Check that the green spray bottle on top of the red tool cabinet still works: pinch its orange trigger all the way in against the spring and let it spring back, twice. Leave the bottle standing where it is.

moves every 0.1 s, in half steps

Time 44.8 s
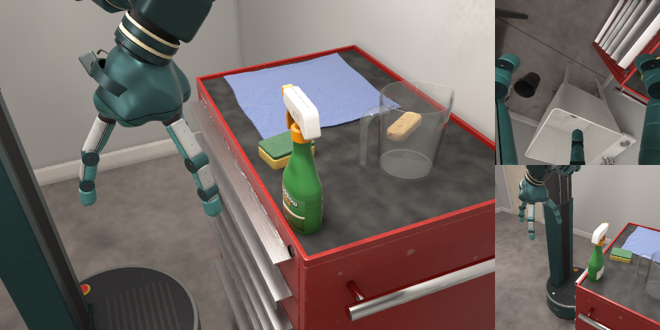C536 R468585362500600500595500532148t500416653i573542653m427542653e444537419

Rt500497499i499499500m501499500
Ri494497501m506497501
Rt500498499i487493504m518490505
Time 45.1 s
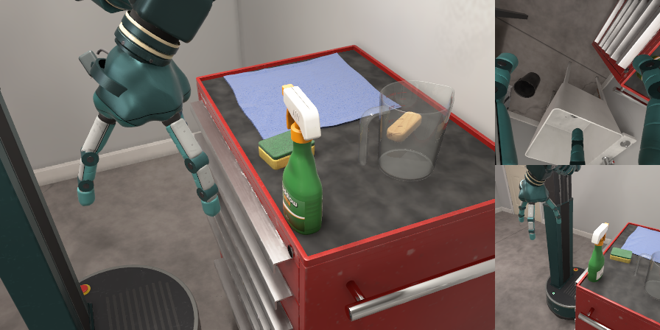C536 R468585362500600500595500532148t500414652i569540653m431540653e444537419

Ri487492504m518490505
Ri488493503m518490504
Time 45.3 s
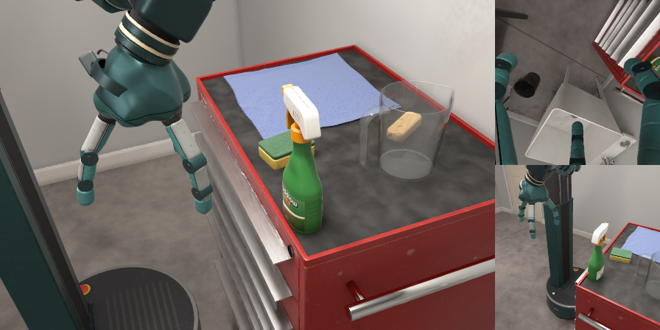C536 R468585362500600500595500532132t500413651i561535656m443533657e444537419

Ri492495501m518490502
Ri494497500m518490501
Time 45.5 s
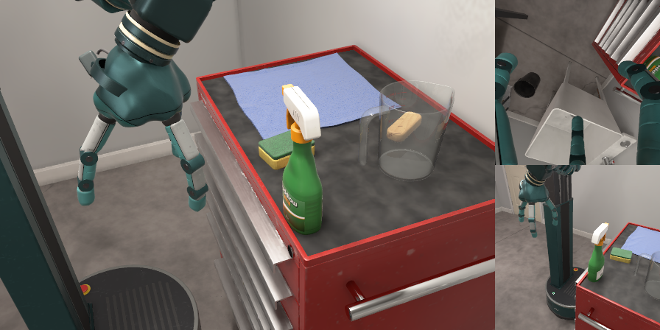C536 R468585362500600500595500532120t500414651i556532657m453527658e444537419

Ri495497499m518490499
Ri495497499m518490498
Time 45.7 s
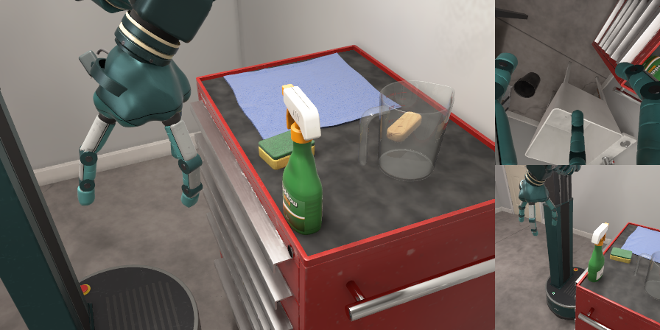C536 R468585362500600500595500532110t500414651i553530656m464521658e444537419

Ri495497499m517490497
Rt500499500i495497499m515492498
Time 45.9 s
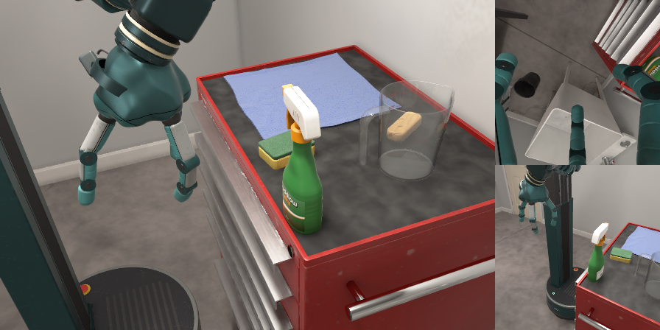C536 R468585362500600500595500532100t500413651i550529656m474515656e444537419

Rt500498499i495497498m513492497
Rt500497499i495497498m513493497
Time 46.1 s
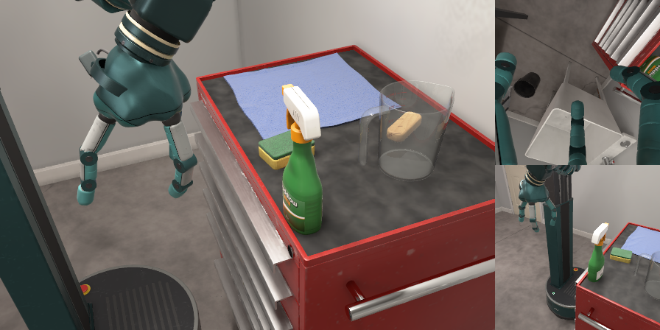C536 R468585362500600500595500532092t500412651i546527654m481511655e444537419

Rt500497499i495497498m510494497
R502500498503502494500
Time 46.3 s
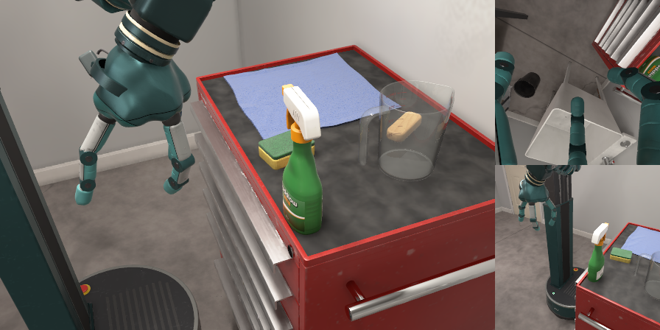C536 R468585362500600500595499532087t500410650i543525653m487507653e444537419

R507502495505504486500t500498500
R511502489508508477500
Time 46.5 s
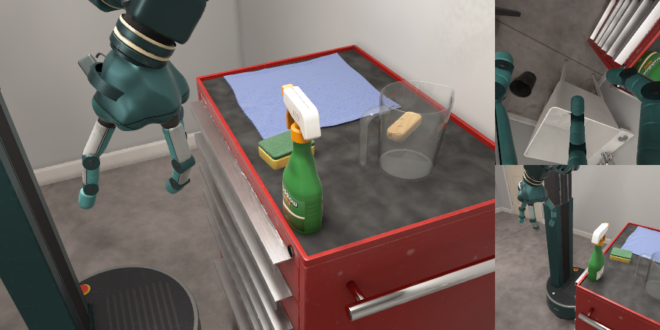C536 R470586362507600503595493530086t500409650i543525653m489506653e443536418

R515504487511512469500
R517508490516516461500
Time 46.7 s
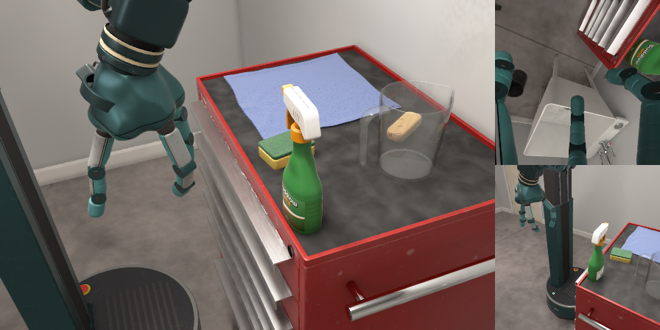C536 R473587360524597508594475522086t500408650i542525653m489506653e439534414

R519510492518520458500
R519510494520524456500
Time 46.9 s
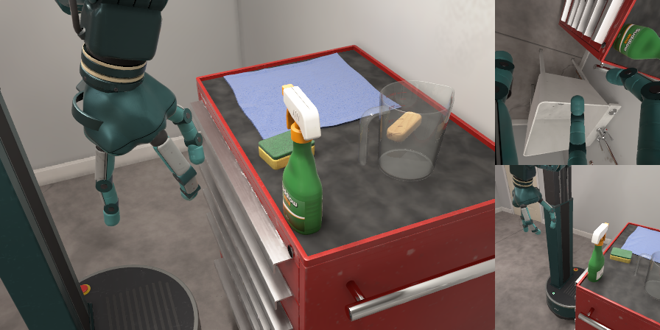C536 R475587360536593511592463515086t500408650i542524653m489506653e437533413

R520508498520526456500
R518508502522526458500
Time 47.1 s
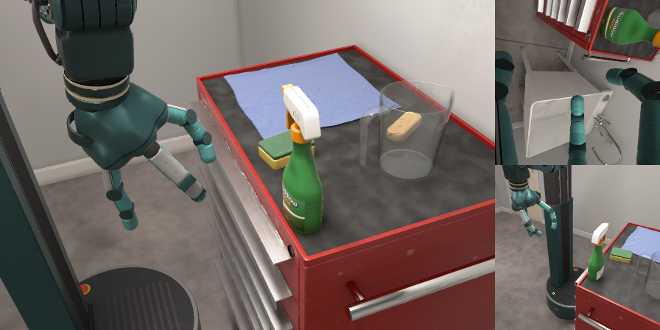C536 R477588360552584514585447502086t500408650i542524653m489506653e433534411

R518508504522526458500
R516508506522528460500
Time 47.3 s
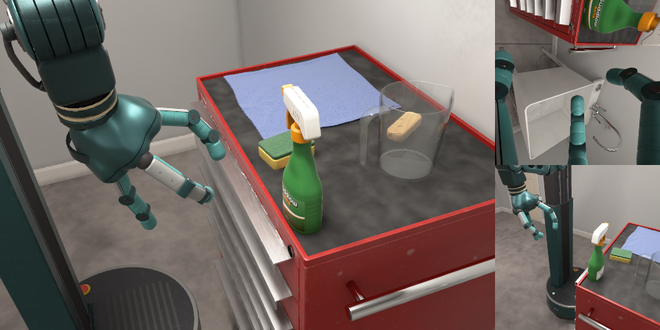C536 R480589360568571514573433485086t500408650i542524653m489506653e427540410

R514506505524528460500
R513504507526528460500
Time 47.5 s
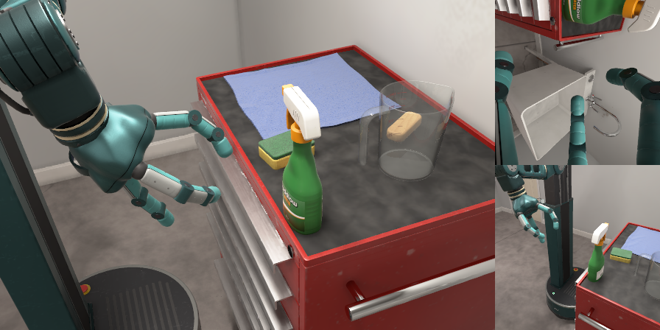C536 R481589361577562513563427475086t500408650i542524653m489506653e424542410

R511502509526528462500
R509500515528530465500
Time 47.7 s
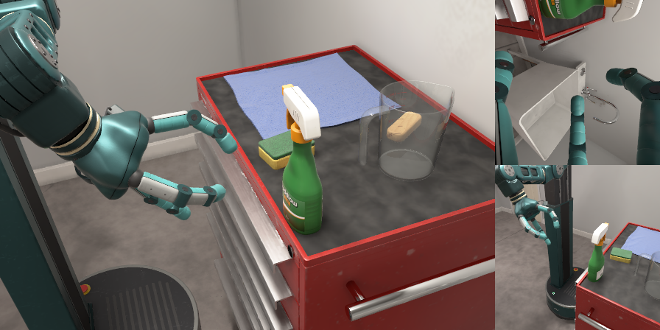C536 R483589362586550510550422461086t500408650i542524653m489506653e421547411

R506496517530530465500
R504492520530528465500
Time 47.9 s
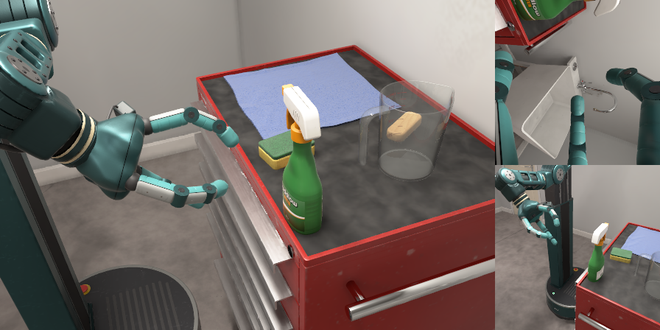C536 R484588363593538504534422447086t500408650i542524653m489506653e417554414

R501490526532526465500
R499486534535526467500
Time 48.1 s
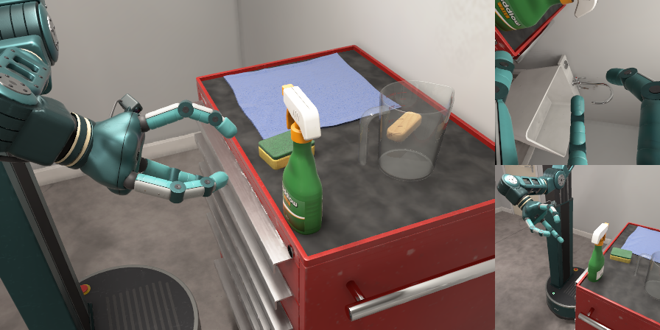C536 R484586366597526499519426435086t500408650i542524653m489506653e414561418

R496482540539524470500
R496478546543520472500
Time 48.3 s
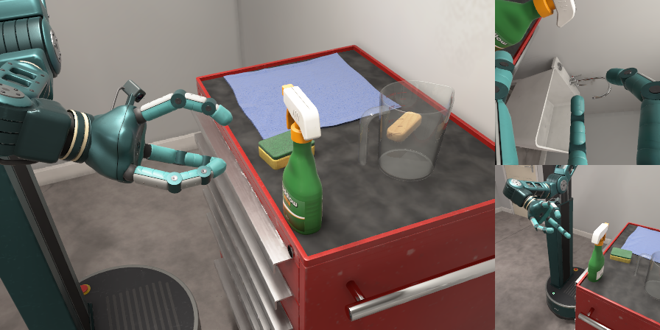C536 R484584371598516493505436423086t500408650i542524653m489506653e411568423

R497474552545516474500
R498470558546510478500
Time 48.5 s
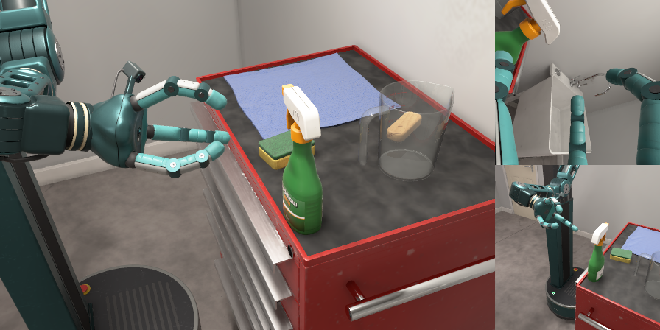C536 R483580376599509489495450413086t500408650i542524653m489506653e408574429

R500468560550506483500
R506468559552500487500
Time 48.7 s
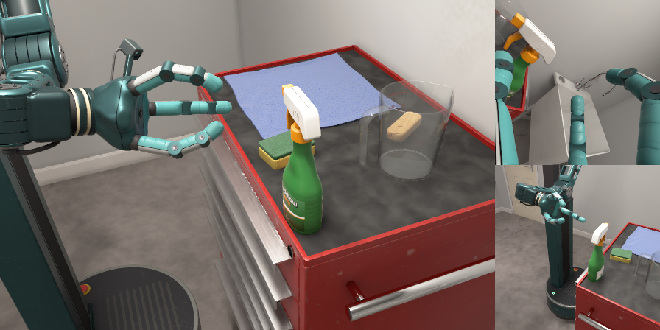C536 R483577383599506489491468406086t500408650i542524653m489506653e407578434

R513470554553496493500
R518474542548492499500
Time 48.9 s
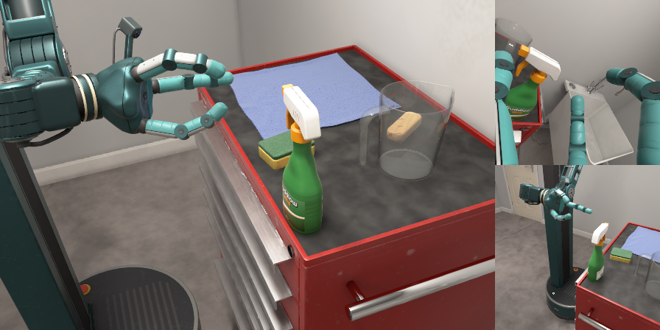C536 R485573389599506491492487401086t500408650i542524653m489506653e407581437

R521478530544490502500
R520484518534492503500
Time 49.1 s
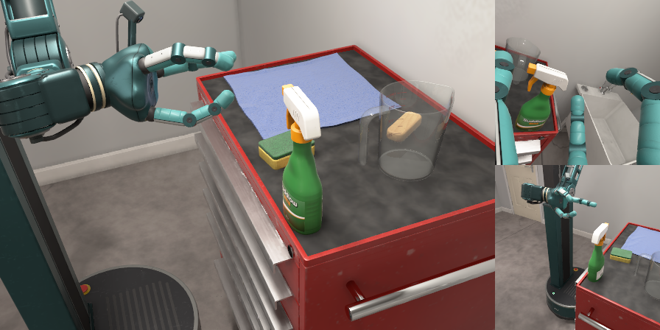C536 R487571392600509496496503400086t500408650i542524653m489506653e408580438

R517490508524494504500
R512494503514496503500
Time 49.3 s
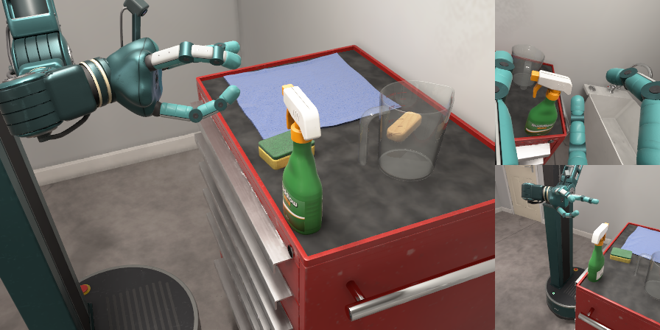C536 R489570392599511499498511401086t500408650i542524653m489506653e410579436

R504498502506498501500
hold
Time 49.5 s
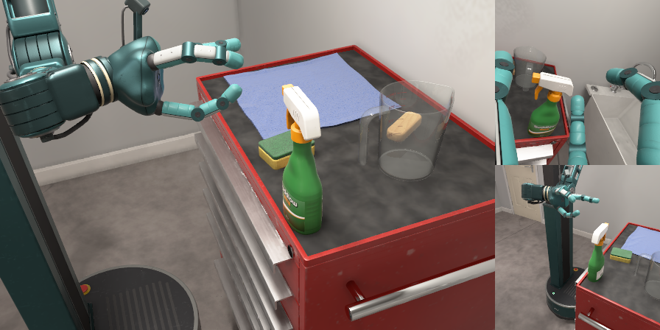C536 R489570392599511499498512401086t500408650i542524653m489506653e410579436

hold
hold
R500504500
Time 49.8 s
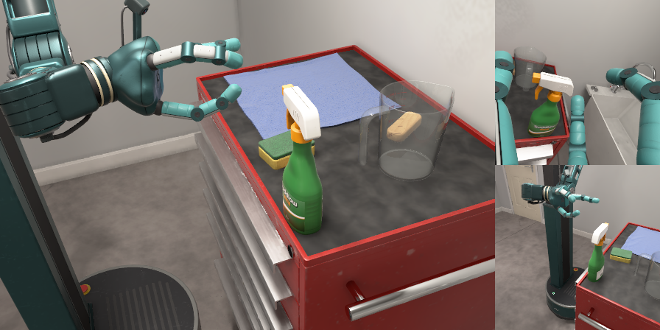C536 R489570392599511499498512401086t500408650i542524653m489506653e410579436

R500516500e500516500
R500532500e500534500
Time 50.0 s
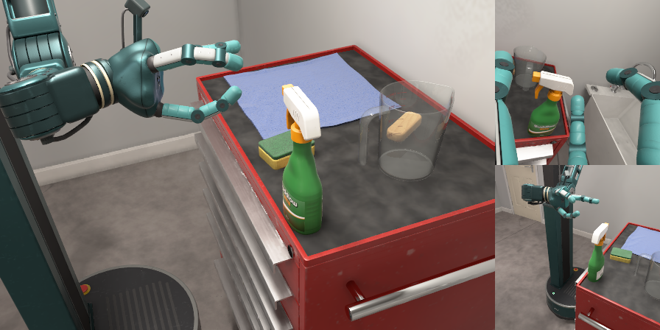C536 R489572392599511499498512401086t500408650i542524653m489506653e410580436

R500546500e500544500
R502550500e500544500
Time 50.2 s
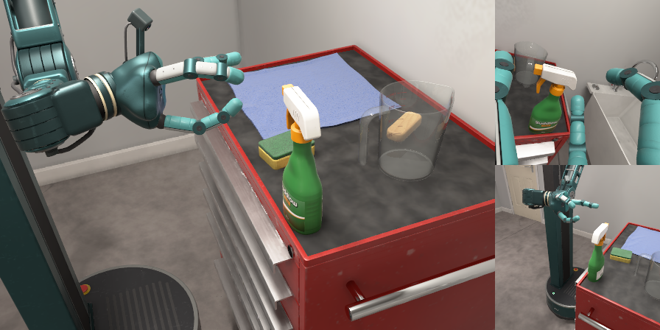C536 R489577392599511499498512401086t500408650i542524653m489506653e410585436

R500548500e500542500
R500544500e500540500
